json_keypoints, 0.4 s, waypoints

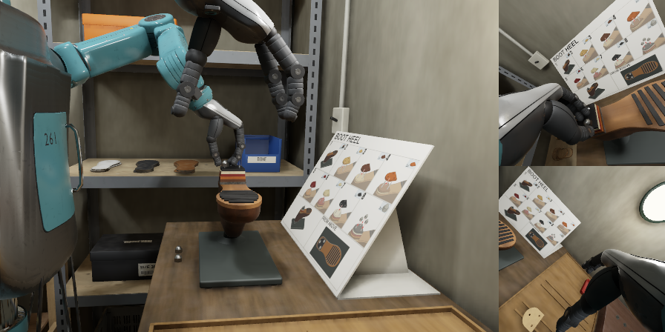R 388 -310 318, 0 0 -100, 100 0 0, 96, tips 15 -12 123, 21 106 124, 4 106 125. L 453 103 203, 0 0 -100, -95 -30 0, 20, tips 15 -28 124, 24 -63 125, 6 -63 125. Base. Camera 307 -702 314, 24 96 -15, 97 -24 2
{"right": {"points": [387.9, -309.9, 437.9, 329.8, -309.8, 317.9, 445.8, -309.8, 317.9], "thumb": [15.0, -12.0, 123.1], "index": [21.2, 105.6, 124.3], "middle": [4.0, 106.3, 125.3]}, "left": {"points": [452.4, 102.7, 323.4, 433.9, 96.8, 203.4, 471.9, 108.9, 203.5], "thumb": [14.8, -28.4, 124.1], "index": [23.8, -63.3, 125.3], "middle": [6.2, -63.3, 124.8]}, "base": [0.0, 0.0, 0.000]}

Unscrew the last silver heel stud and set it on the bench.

{"right": {"points": [387.6, -309.9, 437.9, 329.6, -310.0, 317.9, 445.6, -309.9, 317.8]}, "left": {"points": [452.1, 102.0, 323.0, 434.7, 112.1, 203.1, 469.2, 92.7, 203.0], "thumb": [14.6, -29.4, 124.2], "index": [23.8, -64.0, 125.3], "middle": [6.2, -63.1, 124.8]}, "base": [0.0, -0.1, 0.000]}
